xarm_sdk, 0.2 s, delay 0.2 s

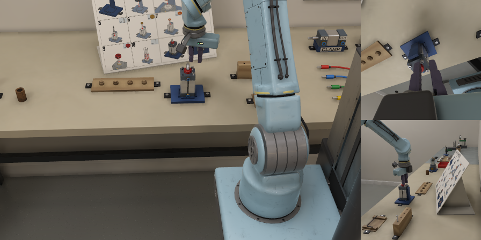R 218 -476 132, 0 0 -100, -97 26 0, 16. Camera 323 706 901, -4 -75 -66, -100 5 1
arm.set_servo_cartesian([218.4, -476.2, 132.3, 179.9, -0.1, -105.2])
arm.set_gripper_position(187)

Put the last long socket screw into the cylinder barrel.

arm.set_servo_cartesian([120.8, -502.3, 161.6, 179.9, 0.0, -105.2])
arm.set_gripper_position(258)
